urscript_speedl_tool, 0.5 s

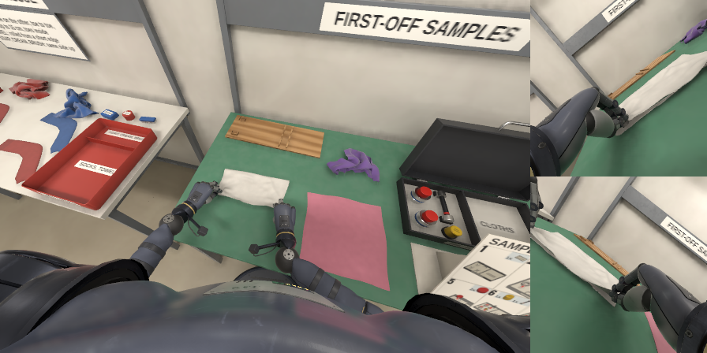R 51 673 284, 0 79 61, 0 -61 79, 0, tips 16 46 124, 26 50 125, 5 52 125, -10 42 58, -21 41 53. L -199 672 359, 29 79 54, -37 61 -70, 0, tips 16 -47 122, 26 -49 125, 5 -49 123, -10 -42 58, -22 -41 52. Base. Head 6 57. Camera 1546, 0 84 54, 100 0 0

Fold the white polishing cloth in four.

speedl(in_tool([0.000, 0.006, -0.005, 0.00, 0.00, 0.00]), a=5) # right
rq_move(162) # right
set_thumb([-0.002, -0.041, 0.003]) # right
set_index([0.000, 0.029, 0.001]) # right
set_middle([0.000, 0.026, 0.000]) # right
set_ring([0.000, -0.002, 0.008]) # right
set_little([-0.001, -0.001, 0.005]) # right
speedl(in_tool([-0.001, -0.005, -0.005, 0.00, 0.00, 0.00]), a=5) # left
rq_move(163) # left
set_thumb([0.000, 0.039, 0.005]) # left
set_index([0.000, -0.026, 0.001]) # left
set_middle([-0.001, -0.028, 0.003]) # left
set_ring([-0.001, 0.001, 0.010]) # left
set_little([-0.001, 0.002, 0.007]) # left
set_base([0.000, 0.000, 0.000])
set_head([0.00, 0.00])
